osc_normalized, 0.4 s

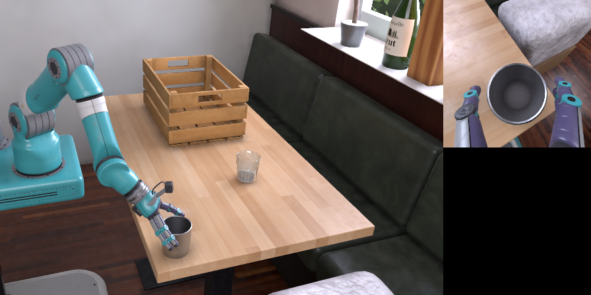R 368 -379 829, 63 -33 -70, -46 -89 1, 106, tips 0 -64 122, 10 63 123, -10 63 123. Camera 76 -1326 1600, 34 81 -47, 93 -36 6

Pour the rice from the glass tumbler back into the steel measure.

[0.279, 0.237, 0.391, -0.003, -0.001, 0.193, -1.00, 0.000, 0.000, 0.000, 0.000, 0.000, 0.000, 0.000, 0.000, 0.000]
